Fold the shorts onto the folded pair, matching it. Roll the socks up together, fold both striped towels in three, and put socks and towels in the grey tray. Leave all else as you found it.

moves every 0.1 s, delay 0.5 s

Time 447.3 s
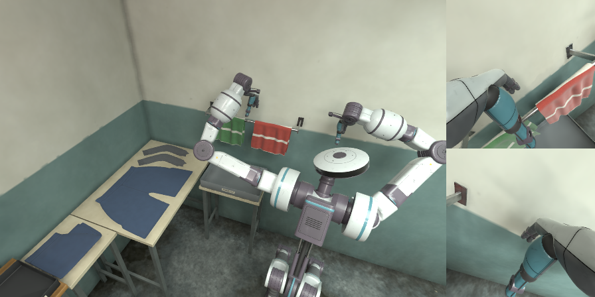C536 R676706562500600500549500587119t521486652i530630654m506630655e764685492 L547687609500600499451500413119t521514652i530370654m506370654e474710529

hold
B496500504
B486500513
B472499525
B459499536
B449498545
B443497552
B440497555
B440497554
B444497550
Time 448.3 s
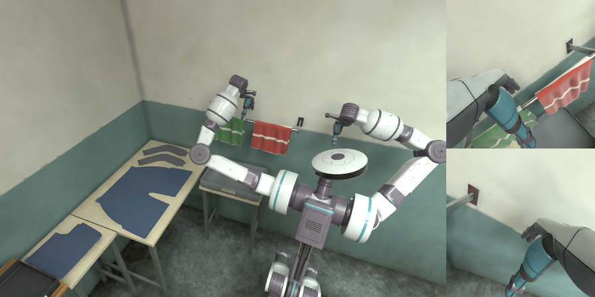C536 R664707558499600500543501590119t521486652i530630654m506630655e755685493 L532687595500600499457499410119t521514652i530370654m506370654e464710510

B451498544
B462499536
B474499525
B488499512
B498500507
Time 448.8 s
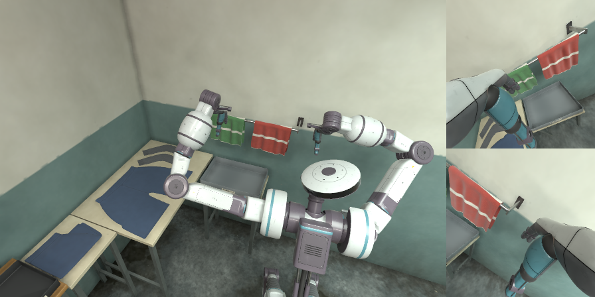C536 R631706537500600500526500597119t521486652i530630654m506630655e736685491 L494687549501600500474500403119t521514652i530370654m506370654e445710461

B501500514
B501500528
B500500541
B499501553
B499501562
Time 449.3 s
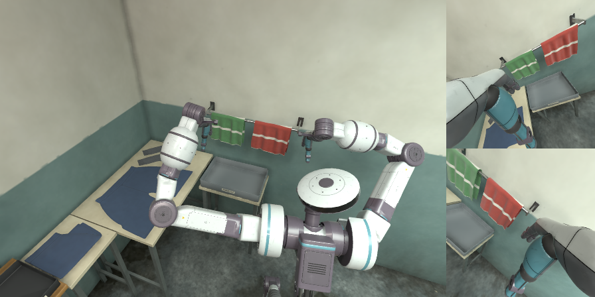C536 R616706523500600501516499599119t521486652i530630654m506630655e722685488 L478687522501600500484501401119t521514652i530370654m506370654e437710424

B499500568
B500500572
B500500574
B500500574
B500500571
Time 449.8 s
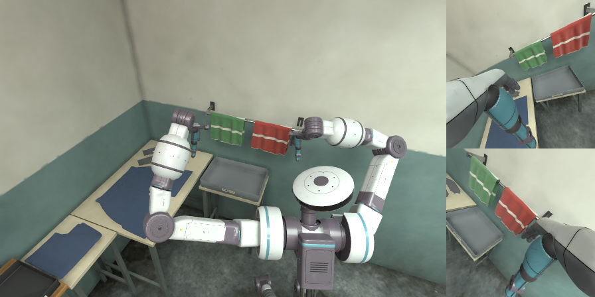C536 R594706525500600500499500600119t521486652i530630654m506630655e705685508 L459687501501600500501500400119t521514652i530370654m506370654e435710397

B500500564
B500500556
B500500545
B500500534
B500500521
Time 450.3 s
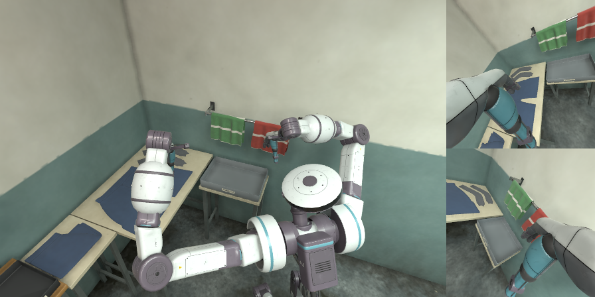C536 R560706519500600500472500596119t521486652i530630654m506630655e670685533 L436687459501600500528500404119t521514652i530370654m506370654e441710352

hold
hold
B500500500
B503500504
B509501512
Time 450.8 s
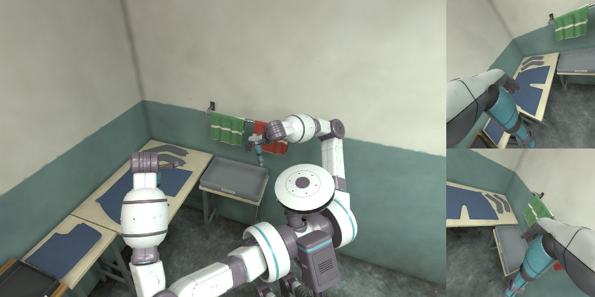C536 R542706512500600500458500591119t521486652i530630654m506630655e650685542 L428687434501600500542500409119t521514652i530370654m506370654e450710330

B518503524
B527505536
B536506546
B543507554
B549509562
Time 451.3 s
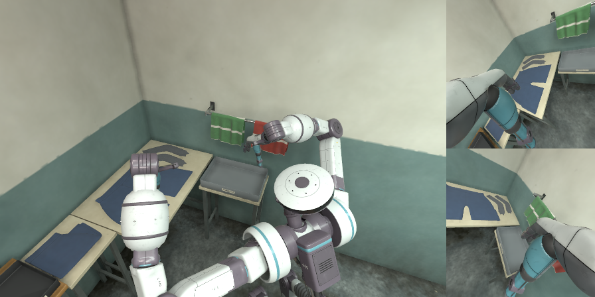C536 R539706512499600500456499590119t521486652i530630654m506630655e645685545 L428686431500600500544500410119t521514652i530370654m506370654e451710327

B554510569
B557511573
B559512576
B560513577
B559512577
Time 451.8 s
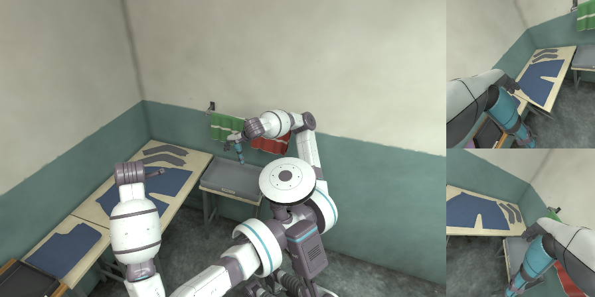C536 R507706516499600500440500580119t521486652i530630654m506630655e605685567 L411687416501600500560500420119t521514652i530370654m506370654e454710318

B557511574
B554510570
B549510564
B543508556
B536506547
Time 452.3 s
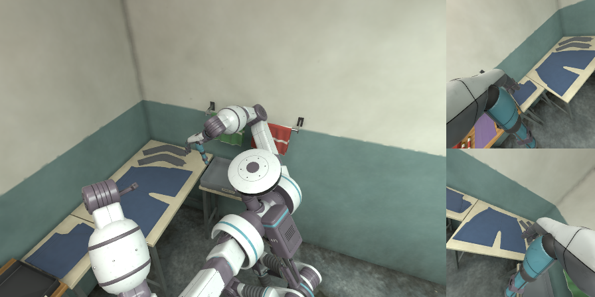C536 R460707511500600500422500562119t521486652i530630654m506630655e550685584 L393687390501600500578500438119t521514652i530370654m506370654e459710307

B529505537
B520503526
B511501514
hold
hold
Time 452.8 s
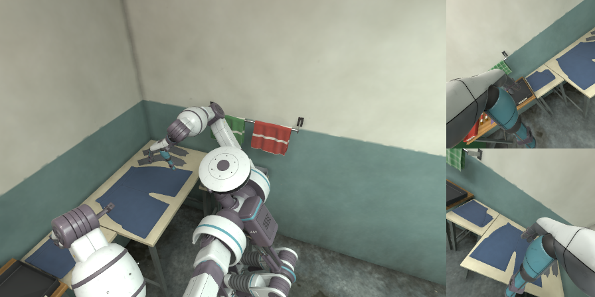C536 R418707495500600500409500541119t521486652i530630654m506630655e486685588 L383687362501600501591500459119t521514652i530370654m506370654e468710297

hold
hold
hold
R499504498500498500500t500501500i500499500m500499500 L496505504500501500500t500499500i500501500m500501500
R501507496500495500500t500504501i500496501m500495500 L494508509500502500500t500496501i500504501m500505500
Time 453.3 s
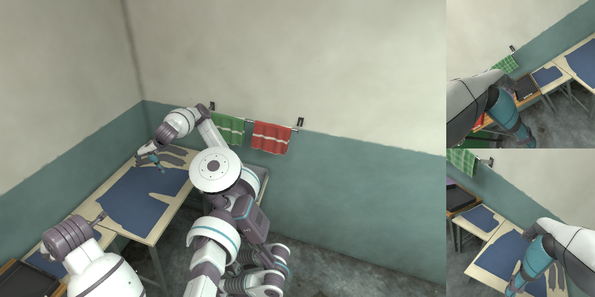C536 R409706489500600500406500535119t521486652i530630654m506630655e464685586 L382687354501600501594500465119t521514652i530370654m506370654e472710294

R501510494500491500500t500508501i500492501m500492500 L491513514500503500500t500492501i500508501m500508500
R501514491500489500500t500510501i500490501m500489500 L487518518500505500500t500490501i500510501m500511500
R501519489499486500500t500511500i500489500m500489500 L483523522500506500500t500489500i500511500m500511500
R501522487499484500500t500511500i500490500m500489500 L480527525500507500500t500489500i500510500m500511500
R501523487500483500500t500511500i500490500m500489500 L480528528500507500500t500489500i500510500m500511500
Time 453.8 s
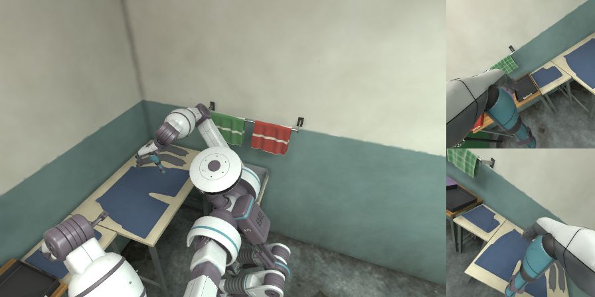C536 R409708488500600500405500532119t521488652i530628654m506629654e464686586 L381689355500600500593500464119t522512652i530372654m506371654e471711294

R502522487500483500500t500511500i500490500m500489500 L481528528501507500500t500489500i500510500m500511500
R503522486499483499500t500511500i500489500m500489500e493520507 L481528527501507500500t500489500i500511500m500511500
R502522486499483499500t500511500i500489500m500489500 L480528527501507501500t500489500i500511500m500511500
R502522487499483500500t500504500i500495500m500494500 L480527527501507501500t500496500i500505500m500506500
R502523487499483500500t500508500i500495500 L480527528501507500500t500492500i500505500
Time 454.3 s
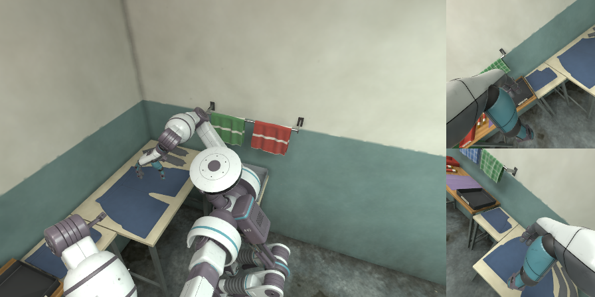C536 R410718482499600501400499505088t522504653i530612655m506612654e459695589 L372701368501600499588499453087t522496653i530388655m506388654e462714294

R501523487499483500500t500498500i500499500m500499500 L480528528500507500500t500501500i500501500m500501500
R502522486499483499500t500502500i500496500m500496500 L480528527501507501500t500498500i500504500m500504500
R502522486499483499500i500499500m500499500 L480528527501507501500i500501500m500501500
R501523486499483500500t501515498i500490498m500496499e491524502 L480528527501507501500t501485498i500510498m500504499
R501523487499483500500t500501500i500499500m500499500 L480528528501508501500t500499500i500501500m500501500
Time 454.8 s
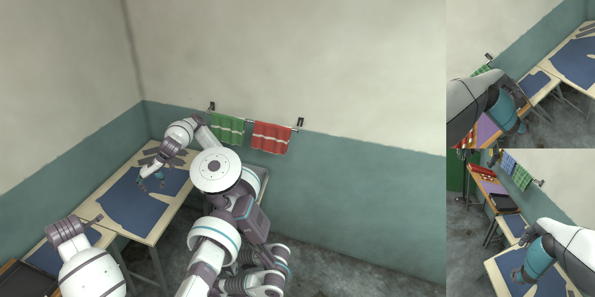C536 R411729475499600501403499476063t522516653i530599655m506599655e455704591 L363715381501600500582499443063t522484653i530401655m506401654e456714296

R502522487499483500500t500501500i500498500 L480527528501508501500t500499500i500502500
R502522486499483500500i500504501 L480528527501507500500t499505501i500496501
R502522486499483500500 L479528527501507500500
R502522486500483499500m500499500 L479528527501507501500
R501522487500483499500 L480528528501507501500
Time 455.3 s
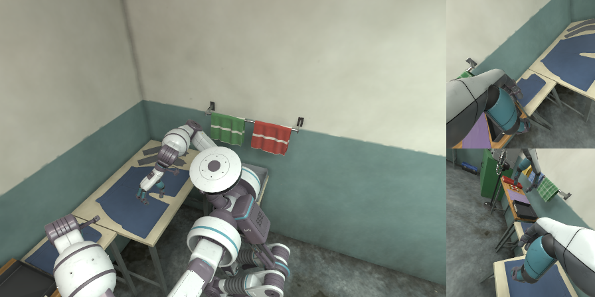C536 R412742467500600500417500444048t522525652i530591654m506596654e448719592 L351732398501600499573499431047t522474652i530409654m506404654e446706302

R501523486499483500500e490523494 L480527528501507501500
R502523486499483500500 L479527528501507501500
R502522487499483500500 L480527527501507501500
R502522486499483500500 L480528527501507501500
R502522486500483500500 L479528527501507501500
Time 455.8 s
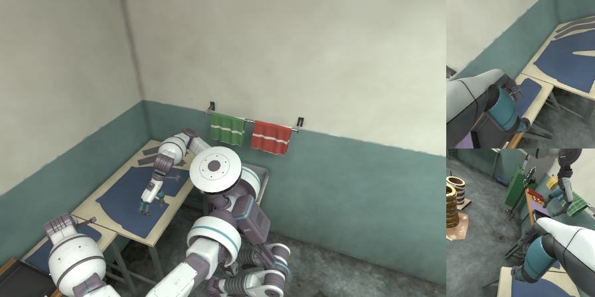C536 R413755459500600501440500420054t522521653i530595655m506595654e441733589 L340747413501600499562499422054t521479653i530405655m506404654e434699312

R502522486500483499500 L479528528501507500500
R502522486499483499500 L480527528501507500500
R501523487499484500500 L480528528501507501500
R501522486500484500500e489519485 L479528528501507501500
R502521486500483500500e489517484 L480527527501507501500
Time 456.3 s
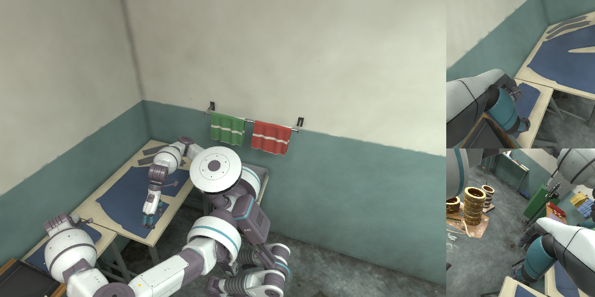C536 R414767451499600500469500405054t522521653i530595655m506595654e435746584 L329763428501600499551499414054t521479653i530405655m506404654e418696324

R502519488500485500500e491516486 L482524524500506501500
R502517490500488500500 L485520520500505501500
R501512492500491500500 L489514516501504501500
R501508495500494500500 L493510510
R501504497500497500500 L497505505501501500500
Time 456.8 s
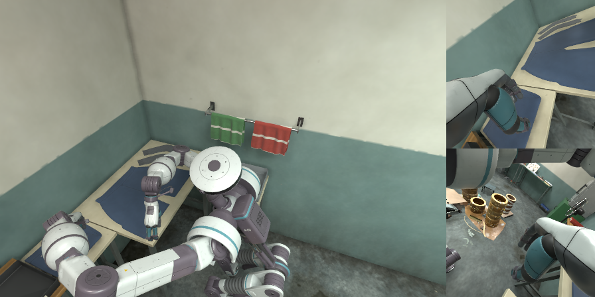C536 R415779444500600500501500400054t522521653i530595655m506595654e429757576 L318778443501600500539500408054t521479653i530405655m506404654e402700339

hold
L500499500
hold
B500500499
B501503494
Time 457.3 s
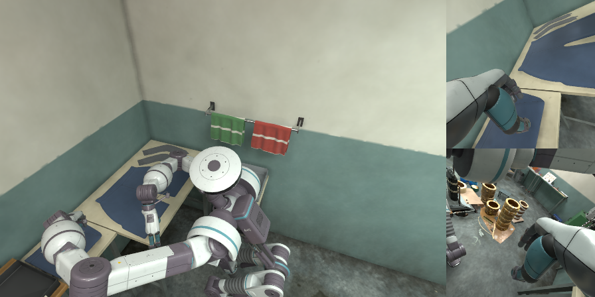C536 R415785440500600500516500401054t522521653i530595655m506595654e426763571 L313785451500600500534500406054t521479653i530405655m506404654e395703346

B505509485
B509515474
B513520464
B517525455
B519529447
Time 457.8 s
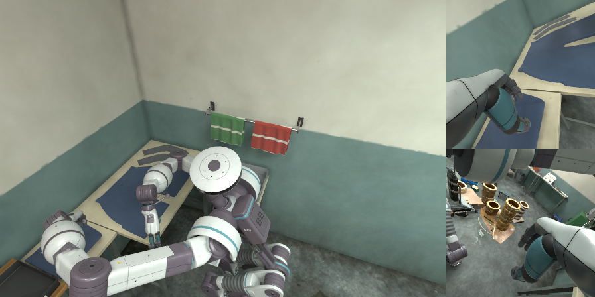C536 R415785440500600500515500401054t522521653i530595655m506595654e426763571 L313785452500600500533500406054t521479653i530405655m506404654e393704347

B521531442
B522533439
B523534438
B523533438
B522532441
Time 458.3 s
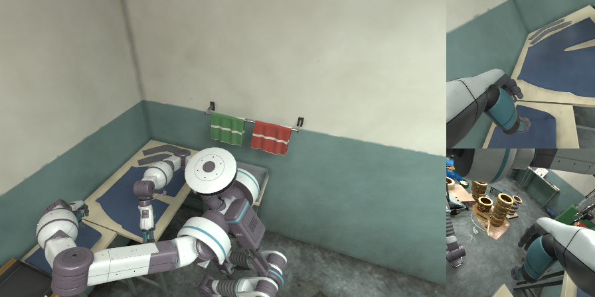C536 R404785449500600500501500400054t522521653i530595655m506595654e434763577 L305785475501600500519500402054t521479653i530405655m506404654e369704360

L500500501500500501500 B520529446
B517526453
B514522460
B511516469
L501499499 B507511480
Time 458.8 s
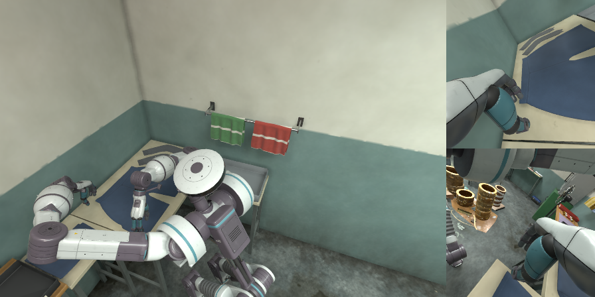C536 R390785465500600500480500402054t522521653i530595655m506595654e446763583 L299785511501600500498500400054t521479653i530405655m506404654e341704382

B503505491
hold
hold
hold
hold
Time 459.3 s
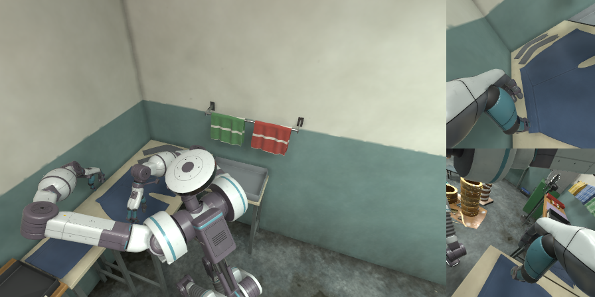C536 R382785479500600500465500406054t522521653i530595655m506595654e457763587 L299786539500600500482500402054t521479653i530405655m506404654e318704408

hold
hold
hold
R501504499 L500504499
R501510498 L499510499500501500500
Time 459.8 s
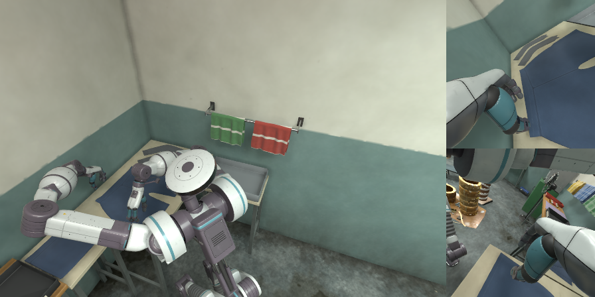C536 R383785479500600500464500407054t522521653i530595655m506595654e458763587 L300785539500600500482500402054t521479653i530405655m506404654e318704408

R500517497 L497517499
R500522496 L496522498500502500500
R501527495 L496527497500503500500
R501530494 L496531497500503500500
R501532494e503517498 L496533497500502500500
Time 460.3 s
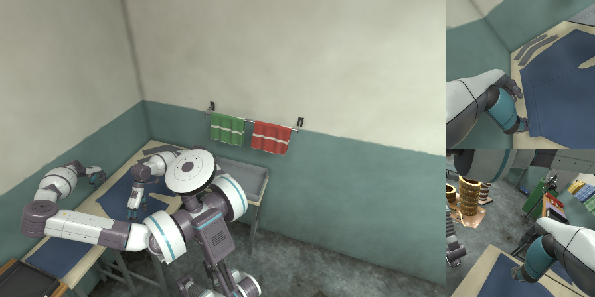C536 R383787478500600500464500407054t522521653i530595655m506595654e458764587 L299787539500600500481500402054t521479653i530405655m506404654e317705408

R501532494e503516498 L496532497500502500500
R502529495e503516497 L496528497500502500500
R502524496e503514498 L497524497500502500500
R501517497 L498517498500502500500
R501512497 L499512498
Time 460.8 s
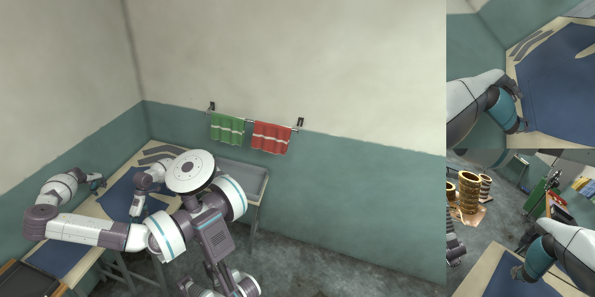C536 R383802476500600500464500407054t522521653i530595655m506595654e458773586 L297802538500600500477500403054t521479653i530405655m506404654e314713410

L499506499
R500502499500499500500
R500500500
hold
hold
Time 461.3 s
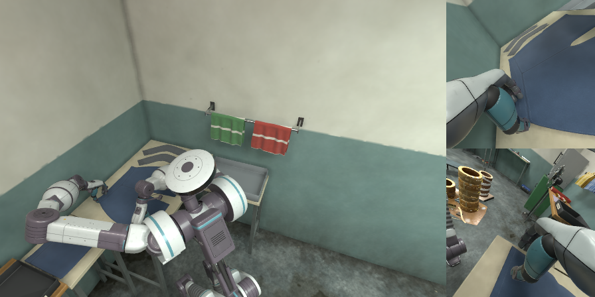C536 R383814474500600500464500407054t522521653i530595655m506595654e460780584 L296814537500600500473500404054t521479653i530405655m506404654e312720411

R500503500 L500503501
R500506500 L500506500
R500507500 L500507500
R500507500 L500507500
R500507500 L500507500
R500506500 L500506500
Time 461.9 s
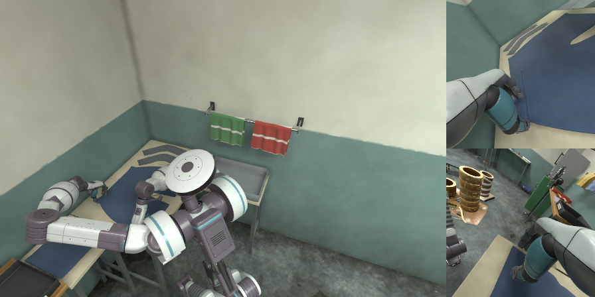C536 R384814473500600500465500406054t522521653i530595655m506595654e460780584 L296814536500600500473500404054t521479653i530405655m506404654e312720411

L500504500
R500502501
hold
hold
R500502501t500501501i500498500m500498500 L500502501t500497500i500502500m500502500
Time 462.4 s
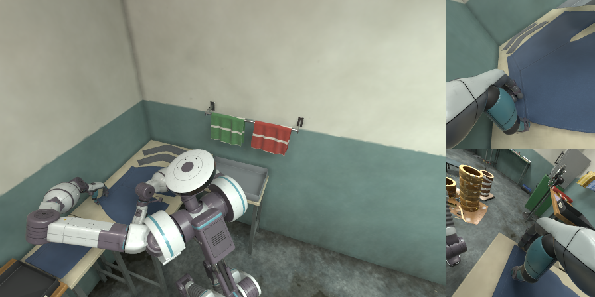C536 R384818473500600500465500406054t522521653i530595655m506595654e460783584 L296818537500600500473500404054t521479653i530405655m506404654e312722412

R500502502t500504500i500494500m500495500 L501502502t500494500i500505500m500505500
R500502503t500504500 L501502503t500494500i500506500
R501502504t500504500i500494500m500495500 L501502503t500495500i500505500m500505500
R501502504t500504500i500494500m500495500 L500502503t500496500i500506500m500505500
R501502503t500503500i500494500m500495500 L500502503t500496500i500506500m500504500
R500503503t500503500i500494500m500495500 L500503503t500495500i500506500m500504500
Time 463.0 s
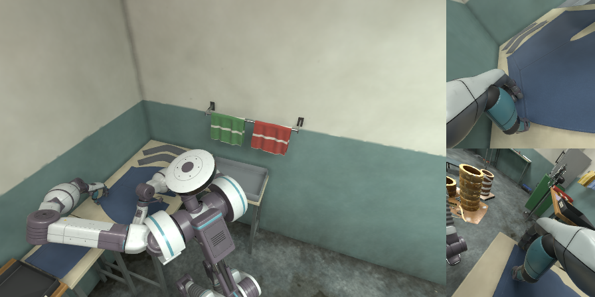C536 R384819473500600501465501406053t522522653i530595655m506595654e460782584 L296818537500600500474500404054t521479653i530405655m506405654e311722412

R500503503t500503500i500494500m500495500 L500503502t500495500i500506500m500504501
R501503503i500494500m500495500 L500503502t500495500i500506500m500504501
R501503503t499502501i500494500m500495500 L500503503t500495500i501507500m500504501
R501503503t499502501i500494500m500495500 L500503503t500495500i501507500m500506500
R501503503t500502501i500493500m500495500 L500503502t499495500i500507500m500506500
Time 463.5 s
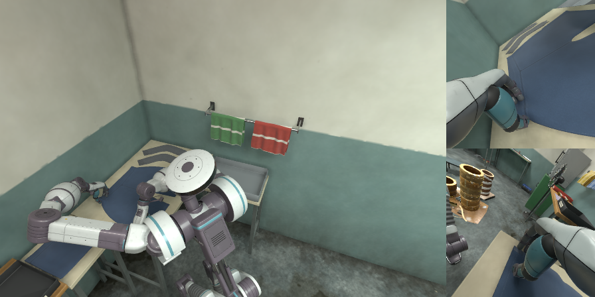C536 R384819475500600501465501406037t522529653i530584655m506586654e462782585 L296818539500600500473500404038t522472654i529414655m506413654e311722414

R501503503t500503501i500493500m500495500 L500504502t499494499i500508499m500506499
R500503504t500504500i500493500m500495500 L500504503t499494499i500508499m500506499
R500504504t500504500i500493499m500495500 L500504503t500494499i500508499m500505499
R501504503t499504500i500493499m500494500 L500504502i500507499m500504500
R501504503t499503500i500493499m500494499 L500504502t500496500i500506500m500504501
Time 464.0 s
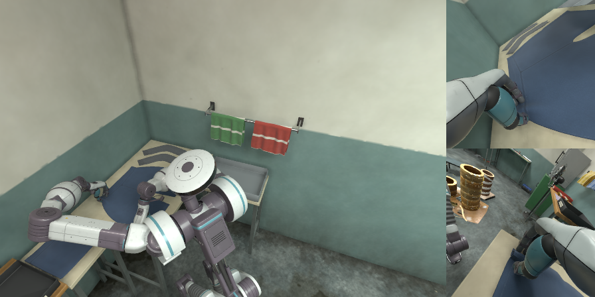C536 R385818477500600501465501406023t522534653i530576655m506579655e463782585 L297818540500600500474500404025t522466654i530421655m506420655e312722415

R501504503t499504500m500494499 L500504502t500496500i500506500m500504501
Rt500504500i500498499m500494500 Lt500495500i500506500m500504500
Rt500502500 Lt500494500i500507499m500505500
Rt500499500m500495500 Lt500498500i500503499m500505500
Rt500501500i500497499 Lm500505500
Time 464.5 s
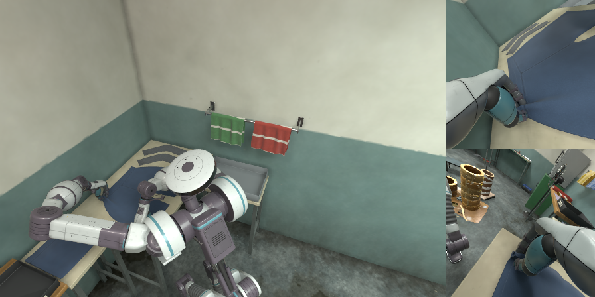C536 R385818478500600501465501406008t522541653i530568655m506571655e465783586 L297818542500600500473500404011t522460653i530430655m506427654e312722417

Rt502514496i499489496m500496497 Lm500506499
Rt503527490i499481492m501492495 Lt500494498i500503499m500501499
Rt505537484i499474488m501489493 Lt501481494i499511496m500505497
Ri499477489m501490495 Lt503468489i499519492m500509495
Lt504459483i498525488m501512494
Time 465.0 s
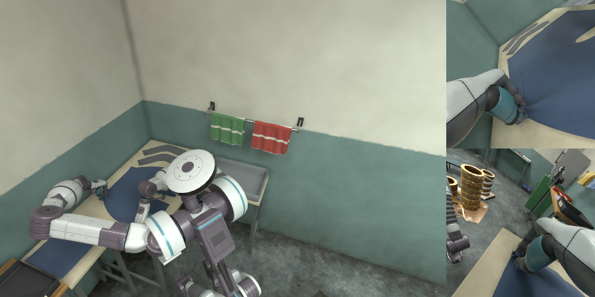C536 R386818479500600500465500406004t521542653i530568655m506565655e466783586 L298818542500600500473500404005t522459655i530434656m506433655e312722417

hold
hold
hold
R500499500i498477489 L499502500m500512494
R500494500499500500500 L499499500
